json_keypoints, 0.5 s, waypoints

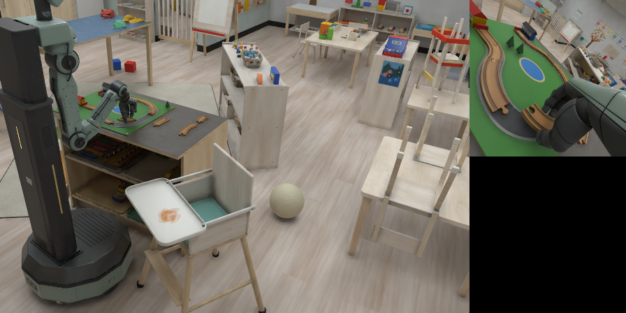R 455 50 56, 1 -1 -100, 88 48 1, 36, tips 19 28 149, 31 82 150, 8 83 150, -13 51 68. Base. Camera -897 -1673 1095, 70 49 -51, 60 -79 7
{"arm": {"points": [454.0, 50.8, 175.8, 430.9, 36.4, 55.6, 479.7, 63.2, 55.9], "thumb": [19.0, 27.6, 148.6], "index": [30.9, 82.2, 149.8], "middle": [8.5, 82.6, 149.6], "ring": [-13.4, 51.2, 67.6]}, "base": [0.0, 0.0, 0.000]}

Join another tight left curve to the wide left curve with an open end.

{"arm": {"points": [423.7, 79.5, 164.4, 407.3, 67.3, 44.4, 439.4, 92.2, 44.3], "thumb": [20.5, 42.0, 145.6], "index": [30.1, 75.0, 148.1], "middle": [7.5, 76.5, 147.6], "ring": [-13.4, 50.7, 67.8]}}
